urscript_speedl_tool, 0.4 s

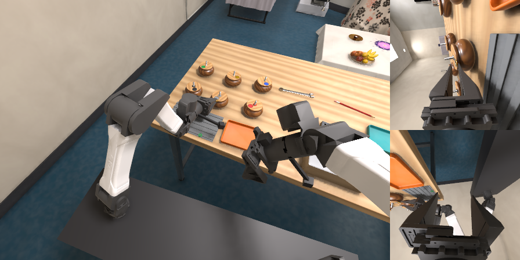R 168 514 212, -61 77 18, -49 -19 -85, 75. L 88 588 557, 47 24 85, -11 97 -21, 15. Camera 1495, 0 83 56, 100 0 0

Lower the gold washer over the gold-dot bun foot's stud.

speedl(in_tool([0.000, 0.000, 0.000, 0.00, 0.00, 0.00]), a=5) # right
rq_move(0) # right
speedl(in_tool([0.001, -0.001, 0.008, 0.00, 0.00, 0.00]), a=5) # left
rq_move(206) # left
